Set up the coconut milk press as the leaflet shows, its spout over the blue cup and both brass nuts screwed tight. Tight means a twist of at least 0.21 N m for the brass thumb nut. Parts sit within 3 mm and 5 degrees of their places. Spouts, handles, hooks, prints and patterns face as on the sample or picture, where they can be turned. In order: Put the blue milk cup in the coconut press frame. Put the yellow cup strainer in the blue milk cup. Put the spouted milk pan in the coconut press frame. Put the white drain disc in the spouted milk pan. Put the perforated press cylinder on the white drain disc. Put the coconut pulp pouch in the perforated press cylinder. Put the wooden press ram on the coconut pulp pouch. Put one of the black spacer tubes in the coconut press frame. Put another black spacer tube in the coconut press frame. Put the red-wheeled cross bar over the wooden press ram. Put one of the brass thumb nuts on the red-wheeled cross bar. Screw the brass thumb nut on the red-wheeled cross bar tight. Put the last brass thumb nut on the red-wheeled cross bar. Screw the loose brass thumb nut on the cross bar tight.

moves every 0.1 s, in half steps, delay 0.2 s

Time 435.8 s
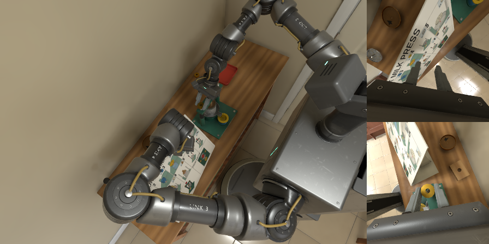C565 R495728373467586462425500566031e561644438 L475718317500600500599500487035e454627263

R500498500
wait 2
R502502499
R502506499
R500510500
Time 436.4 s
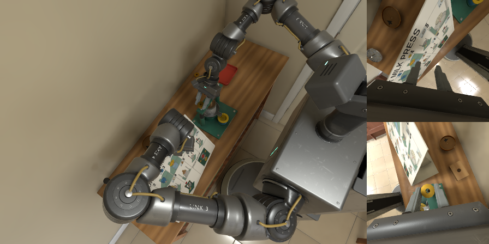C565 R495728373467586462425500566031e561644438 L475718317500600500599500487035e454627263

R501512502
R501512502
R500510500
R500510500
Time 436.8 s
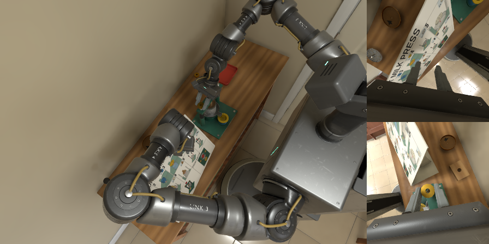C565 R495730373467586462425500566031e561646438 L475718317500600500599500487035e454627263

R502510499
R502510499
R500510500500498500500
R500512500
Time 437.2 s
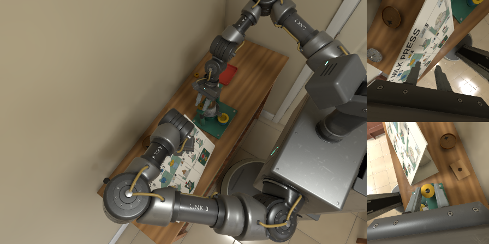C565 R495732373467586462425500566031e560647438 L475718317500600500599500487035e454627263

R500512500
R502508499
hold
hold
